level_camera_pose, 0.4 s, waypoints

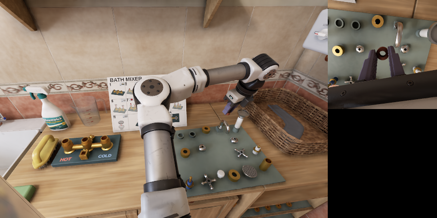R 280 383 493, -12 96 25, 89 -1 46, 22. Base. Head 28 37. Camera 1472, 0 61 80, 100 0 0
R570596373488596525589499546022 B500500500 E500500

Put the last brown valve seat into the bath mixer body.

R530598370487596525589500546000
